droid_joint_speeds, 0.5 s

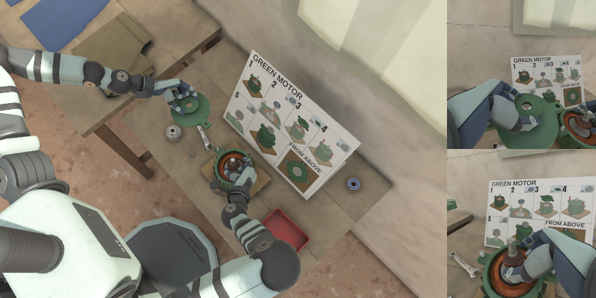R joints 105 17 21 114 -30 41 -8, 490 -12 136, 10 76 -64, 99 -14 -1, 33, tips 13 8 104, 13 70 105, 5 37 62, -8 34 56. L joints 129 70 29 122 4 7 -24, 495 194 248, 10 -76 -64, -99 -14 1, 30, tips 14 -10 105, 11 -68 105, 5 -38 53, -9 -36 47. Torso joints 767. Base. Camera 318 -271 1136, 17 30 -94, 75 -66 -8

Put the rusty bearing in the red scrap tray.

[-0.03, -0.03, 0.02, -0.04, 0.02, 0.01, 0.02, 0.66, 0.000, 0.010, 0.000, 0.000, -0.010, 0.000, 0.000, 0.000, 0.000, 0.000, 0.000, 0.000, 0.00, 0.00, 0.00, 0.00, 0.00, 0.00, 0.00, 0.80, -0.002, 0.000, 0.000, 0.000, 0.000, 0.000, 0.000, 0.000, 0.000, 0.000, 0.000, 0.000, 0.000, 0.000, 0.000, 0.000]
